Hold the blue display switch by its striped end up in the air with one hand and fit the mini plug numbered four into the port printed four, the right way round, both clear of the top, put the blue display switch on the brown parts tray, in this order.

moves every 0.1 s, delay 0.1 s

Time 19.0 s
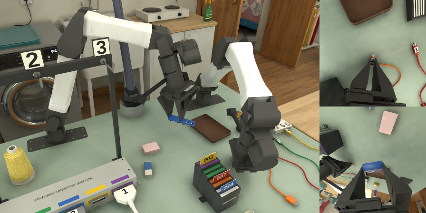C533 R512618421532594487433532567049 L557645406502599515599496512010

L493475510491492507500
L489470516487489511500
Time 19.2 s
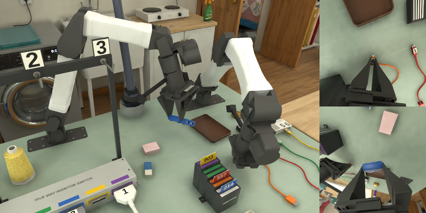C533 R512618421532594487433532567049 L555640408496600508598503519010

R502495500 L486469520485486513500
R503494504499499497500 L483470523484485514500
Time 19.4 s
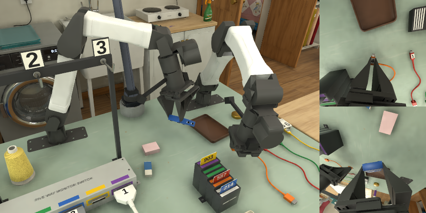C533 R512618421532594487433532567049 L553635411489599499596510525010

R505493509499500496500 L481471525484484515500
R507492515498500495500 L480471526483484515500
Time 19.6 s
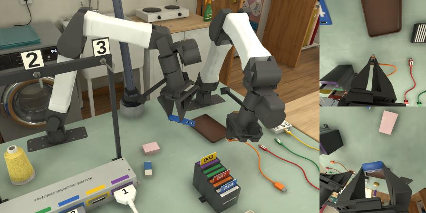C533 R512618422533593486433533566049 L550629415481597487592522533010

R509490520498500495500 L480470527483484515500
R510489522497500494500 L481470526483485514500
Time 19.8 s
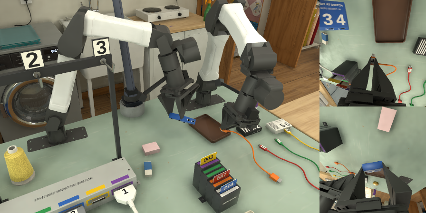C533 R513617426534593485433535566049 L546623420474593474586534539010

R511489521497500494500 L482473525484486514500
R509492519498500495500 L481483521487489511500
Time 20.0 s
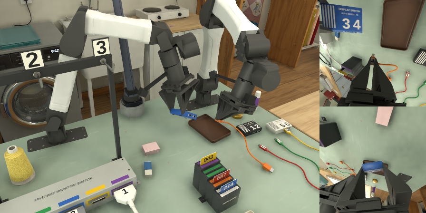C533 R514615430538591484434538565049 L543617425469587462578546542010

R508494516 L480492517491492508500
R506496510499500497500 L484500511
